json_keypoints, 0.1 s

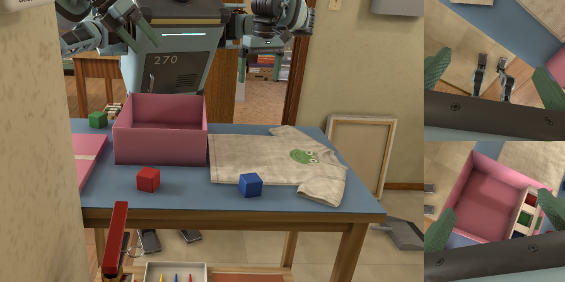R 529 -242 262, 13 63 -77, 94 17 31, 110. L 546 99 161, 0 0 -100, 0 -100 0, 110. Base. Camera 1418 -481 434, -81 40 -43, 42 90 5
{"right": {"points": [513.0, -317.4, 353.8, 468.2, -253.5, 241.8, 589.9, -230.8, 281.5]}, "left": {"points": [545.6, 99.3, 281.0, 545.7, 34.3, 161.0, 545.6, 164.3, 161.0]}, "base": [0.0, 0.0, 0.000]}

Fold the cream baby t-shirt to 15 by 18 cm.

{"right": {"points": [535.4, -277.5, 347.5, 481.8, -224.0, 234.0, 605.1, -195.5, 263.7]}, "left": {"points": [545.5, 99.2, 280.3, 545.5, 34.2, 160.3, 545.5, 164.2, 160.3]}}
